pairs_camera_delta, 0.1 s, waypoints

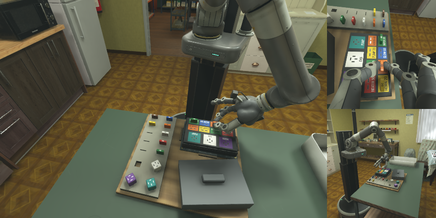R 225 55 669, -59 40 70, 28 -71 65, 2, tips 0 -13 175, 30 97 176, 0 12 177, -30 95 176. Base. Camera 580, -1 -74 -68

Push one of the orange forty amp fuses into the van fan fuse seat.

position x=+0 y=-1 z=-1 rotation rx=+0.0 ry=-0.3 rz=-0.3 grip=-2 thumb thumb_x=+0 thumb_y=-1 thumb_z=+0 index index_x=+0 index_y=+0 index_z=+0 middle middle_x=+0 middle_y=+0 middle_z=+0 ring ring_x=+0 ring_y=+0 ring_z=+0 | base forward=+1 left=+0 turn_left=+0.0
